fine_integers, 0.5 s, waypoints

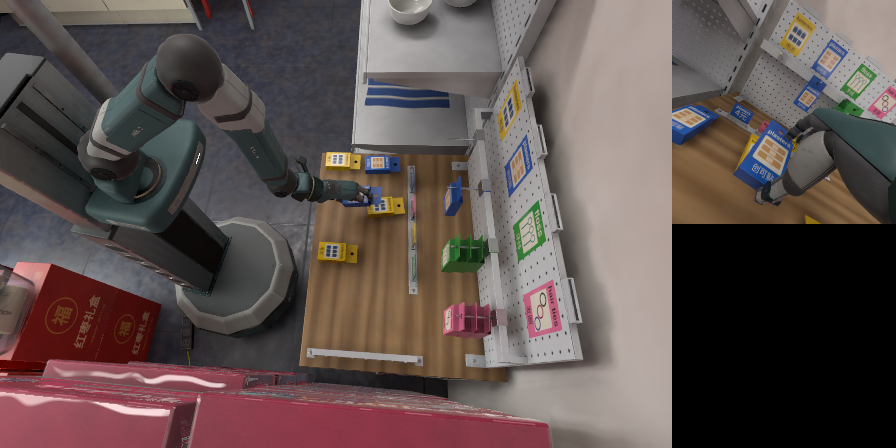R 569 142 99, 34 20 -92, 93 5 35, 53, tips 15 -2 125, 15 89 125, 6 44 67. Base. Camera 679 -317 981, -16 38 -91, 97 22 -7
56864,14196,9915,20043,21946,5853,5304,1519,-155,12470,1539,8890,12536,647,4409,6662,0,0,0

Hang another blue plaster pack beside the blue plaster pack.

67600,13333,15084,16338,18003,11092,3809,1524,517,12558,1500,8212,12560,646,4405,6546,4,0,-2
